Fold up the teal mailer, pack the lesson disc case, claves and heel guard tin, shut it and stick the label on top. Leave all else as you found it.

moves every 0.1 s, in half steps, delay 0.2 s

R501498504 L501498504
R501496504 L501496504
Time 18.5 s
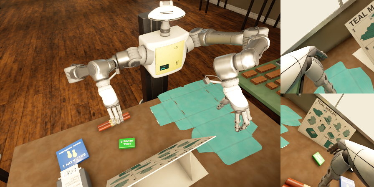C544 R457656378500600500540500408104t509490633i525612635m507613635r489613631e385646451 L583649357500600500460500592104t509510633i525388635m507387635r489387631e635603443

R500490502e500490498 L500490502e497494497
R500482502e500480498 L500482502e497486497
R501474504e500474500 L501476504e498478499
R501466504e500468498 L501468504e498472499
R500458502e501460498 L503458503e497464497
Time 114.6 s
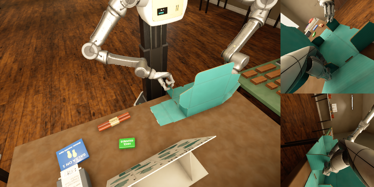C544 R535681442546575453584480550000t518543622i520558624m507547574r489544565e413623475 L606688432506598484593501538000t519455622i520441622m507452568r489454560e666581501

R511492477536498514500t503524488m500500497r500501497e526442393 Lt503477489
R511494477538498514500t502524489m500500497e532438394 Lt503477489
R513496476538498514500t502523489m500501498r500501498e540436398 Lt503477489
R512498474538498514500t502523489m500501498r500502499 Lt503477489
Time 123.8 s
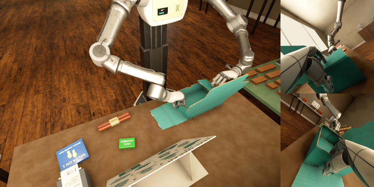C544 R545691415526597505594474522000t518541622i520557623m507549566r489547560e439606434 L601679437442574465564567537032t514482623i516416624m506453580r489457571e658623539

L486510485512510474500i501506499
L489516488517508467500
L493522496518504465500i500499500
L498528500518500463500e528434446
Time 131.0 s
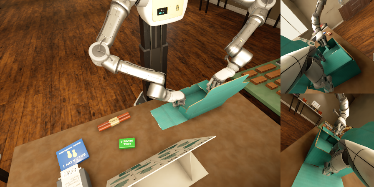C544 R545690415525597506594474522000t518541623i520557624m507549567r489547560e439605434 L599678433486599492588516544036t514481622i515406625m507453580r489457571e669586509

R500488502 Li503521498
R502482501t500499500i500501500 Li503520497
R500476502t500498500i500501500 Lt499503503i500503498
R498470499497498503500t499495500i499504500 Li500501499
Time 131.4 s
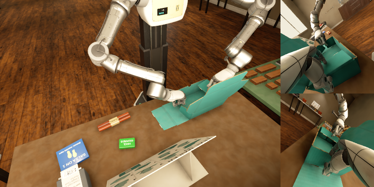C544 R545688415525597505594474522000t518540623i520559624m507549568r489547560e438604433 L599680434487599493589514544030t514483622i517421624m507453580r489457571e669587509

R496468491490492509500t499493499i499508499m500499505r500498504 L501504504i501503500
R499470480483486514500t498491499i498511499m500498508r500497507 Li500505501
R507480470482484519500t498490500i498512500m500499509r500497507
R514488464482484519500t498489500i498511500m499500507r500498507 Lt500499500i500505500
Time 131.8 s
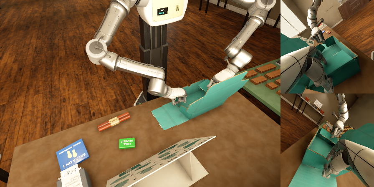C544 R544682412520598500594481528007t517533622i519566623m507547572r489545564e438598430 L599680434488599493589513544032t513485625i517422624m507453580r489457571e669587509

R515494461483486516500t499493500m499500505 Li501506499
R516498463486488511500r500500503
R515504470490492509500 Li501506499
R511508477493494506500i500501500
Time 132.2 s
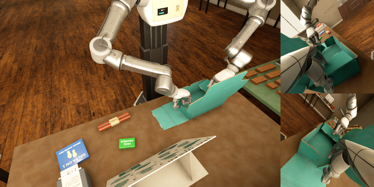C544 R547680403509599490592496539022t515524622i517577624m506547580r489543571e446595425 L599680434488599494589513544031t513486625i517425624m507453580r489457571e669587509

R507512486
R502512491499500502500 Li501505500
hold
Li500505500
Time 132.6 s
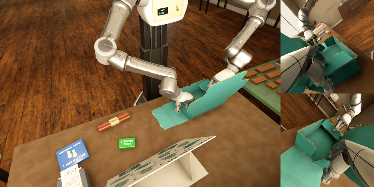C544 R549683399506599487591500542023t515523622i517578624m506547580r489544571e451596424 L599680434488599494589513544030t513486625i517426624m507453580r489457571e669587509

Li500506499
Li501506499
Li501506499
Li501506499
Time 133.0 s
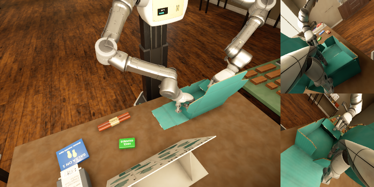C544 R549683399506599487591500542023t515523622i517578624m506547580r489544571e451596423 L599680434488599494589513544030t513486625i517428624m507453580r489457571e669587509

R499498504
Li501506499
hold
Li500506499
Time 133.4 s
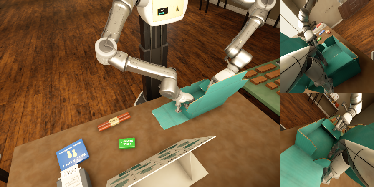C544 R549683399506599487591500542023t515523622i517578624m506547580r489544571e451596424 L599680434488599494589513544029t513486625i518430624m507453580r489457571e669587509

hold
hold
R503500505t500501500i500499500 L503504505497500507500t502492498i500497500
R506500507t501505500i501495500 L506506509495500512500t502491496i499485499
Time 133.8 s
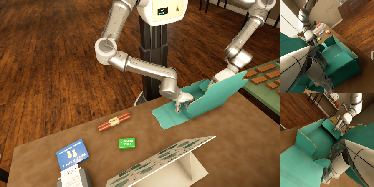C544 R549683399506599487591500542023t515523622i517578624m506547580r489544571e451596424 L599680434488599494589513544028t513486625i518431624m507453580r489457571e669587509

R507500511498498499500 L506508509493500514500t502492495i498482498
R506500509t501505500i501495500e509498496 L504508507492500516500t501495496i498484498
R503500505t501505500i500495500 L504506507492498516500
Ri500495500 L504506507494498516500t500499500
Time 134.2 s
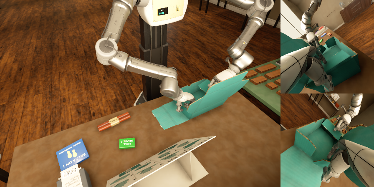C544 R550684401507599486590500543016t516528622i518573624m506547580r489544571e451596423 L601681435479597489587524543028t515478620i516414622m507453580r489457571e669593515

Rt501504500i500495500 L504506507494500516500t500502502i500500501e490544529
Rt501504500i501495500 L504506507494500516500t499503502i500503501
Rt501504500i501495500 L504506507494500516500i500505501
Rt501504500i501495500 L506506507494498516500i501506501
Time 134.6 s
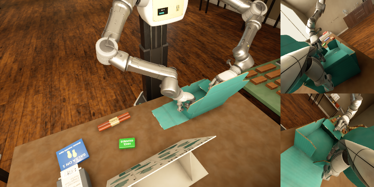C544 R550684401507599486591500543009t517532622i518569624m506546580r489544571e451596423 L601682436469594484584535542030t515478621i516410622m507453580r489457571e669599521

Rt501504500i500495500 L506506507494498510500i501507500m499500501
Rt501504500i500495500 Li501506500
R500500502t501504501i500494500 Li501506500
Rt501504500i501494499 L499504502i501506499m500501502
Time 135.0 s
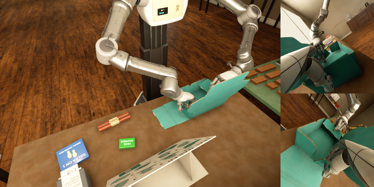C544 R550683401507599486590500543000t518538622i519562624m506546580r489544571e451596423 L602683436462590480580543541030t515480622i516415623m506452579r489457571e667607527

R501500506t501505500i501494499 Li501506499
R502502510t501505500 Li501506499
R501504512t500505498i500495497 Lm500501503
R501506512498500500500t501513494i502487492m500501498r500500498 Li500506499
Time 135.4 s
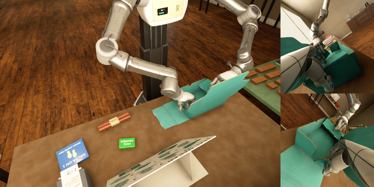C544 R551684401507599486591500543000t518542623i520558624m506546580r489544571e452596423 L602683436462590480580543541029t515480622i517417623m506453579r489457571e667607527

R501506512498500499500t502521489i504480486m501500496r500500497
R503506512t503522488i505478485r500500497
R500506510t502522489m500500497r500500497 Li500504500
R500506508498500500500t502522490m500500497r500500497
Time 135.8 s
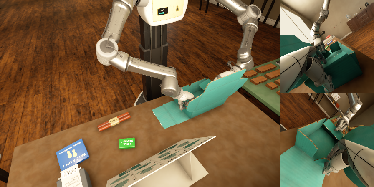C544 R551685403508599485590500543000t519543622i520557623m507547576r489544568e451597424 L602683436462590480580543541028t515480622i517419623m506454580r489457571e667607527

R501504506t502522489m500500497r500500497
Rt502522489m500500497r500501497
Rt502522489m500500497r500501497 Lm501500502
Rt502522489m500500497r500501497
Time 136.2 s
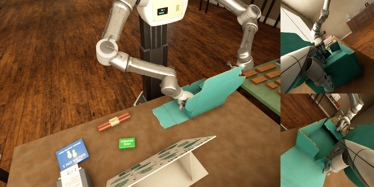C544 R551685404508598484590500543000t519543622i520557623m507547573r489544565e451598424 L602683436462590480580543541028t515480622i517419624m506454580r489457571e667607527

Rt502522489m500500497r500501497 L501504504501500504500t500502501i500502500m500499502
Rt502522489m500501497 L504494509495498514500i500501500
R502502501502502500500t502522489r500501499 L510484516488496526500
R503502503t502522489m500501499r500501499 L517478519483496533500m500500499
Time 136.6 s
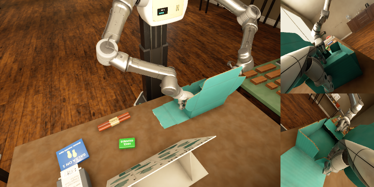C544 R551685404508598484590500543000t519543621i520557623m507547569r489545561e451598424 L602682437458588478578547541029t514481623i516419624m507453582r489457571e666609529

R503504505t502522489 L523476519483496533500i500501500
R501504506t502522489 L529478518486494526500i500499500e482534537
R501506506498500500500t502522489m500501500 L533484519488492519500e489522533
R501508506t502522489 L536490520493490512500e490520537
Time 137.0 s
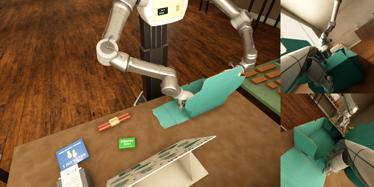C544 R552686405508599485591499542000t519543621i520557623m507548568r489546560e451598425 L606677440442574467565567537030t514482623i517420624m507453581r489457571e662618540

R501512504t502522490 L536498522497488507500i500499500e490520544
R502514501t502522490 L538504522500490502500i500499500
R500516502t502522490 L538506520501494498500i500499500
R500516502t502522489 L537506518
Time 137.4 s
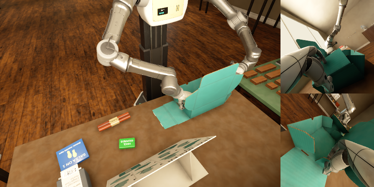C544 R552687405508598484591500541000t519543621i520557623m507549568r489546560e451599425 L613676443441570461558571539030t514482623i516418624m507453581r489457571e661621547

R499520502t502522489i505479486 L537508518503500495500
Rt503522489 L537512516505500495500
Rt502523490 L534514514504500493500
Rt502523490 L534516514506500492500
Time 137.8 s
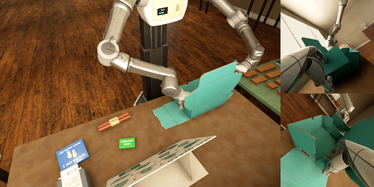C544 R552688405508598483591500541000t518542621i520556622m507549568r489546560e452600425 L622678448443573461560569541031t514482623i516417624m507453581r489457571e662619551

Rt502523490 L535512516506500490500e515480501
Rt502523490 L535502516506500490500
Rt502523490 L537492516506500490500
Rt502523490 L535486516506500490500
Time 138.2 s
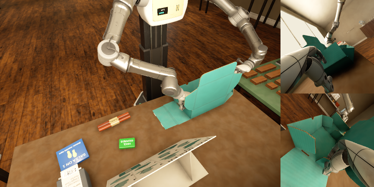C544 R552688405508598483591500541000t518542621i520556622m507549568r489546560e452600425 L630680451448578464564563544031t514482623i516417624m507453581r489457571e665616552

Rt502523490 L532486515506500490500
Rt502523490 L521490509505500495500
Rt502523490
Rt502523490
